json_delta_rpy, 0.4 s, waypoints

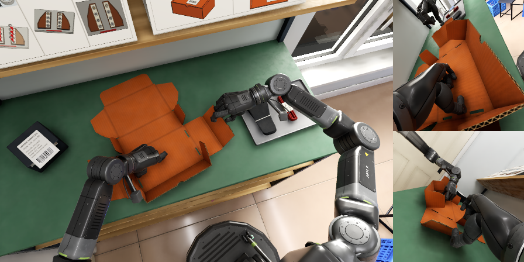R 523 -219 926, 17 57 -80, 21 77 60, 33, tips 15 13 108, 16 78 107, 6 43 74, -10 40 66, -21 39 59. L 549 44 849, 1 0 -100, -5 100 0, 29, tips 14 -16 107, 16 -78 107, 6 -44 74, -9 -40 66, -21 -39 59. Base. Camera 308 65 1652, 29 -26 -92, -61 -79 3

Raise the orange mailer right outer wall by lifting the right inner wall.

{"right": {"position": {"x": 1.5, "y": -5.6, "z": -3.6}, "rotation": {"roll": -3.7, "pitch": 1.8, "yaw": 0.5}, "grip": 0.33, "thumb": {"thumb_x": 0.1, "thumb_y": 1.0, "thumb_z": -1.3}, "index": {"index_x": 0.0, "index_y": 0.2, "index_z": 0.0}, "middle": {"middle_x": 0.0, "middle_y": 0.0, "middle_z": 0.1}, "ring": {"ring_x": 0.0, "ring_y": 0.0, "ring_z": 0.1}, "little": {"little_x": 0.0, "little_y": 0.0, "little_z": 0.2}}, "left": {"position": {"x": -0.4, "y": 1.4, "z": -16.3}, "rotation": {"roll": 0.1, "pitch": 0.9, "yaw": -0.5}, "thumb": {"thumb_x": -1.0, "thumb_y": 0.7, "thumb_z": 0.9}, "index": {"index_x": 0.0, "index_y": -0.1, "index_z": 2.0}, "middle": {"middle_x": 0.0, "middle_y": 0.0, "middle_z": -0.7}, "ring": {"ring_x": 0.0, "ring_y": 0.0, "ring_z": 0.1}, "little": {"little_x": 0.4, "little_y": 0.7, "little_z": -0.1}}, "base": {"forward": 0.0, "left": 0.1, "turn_left": 0.1}}
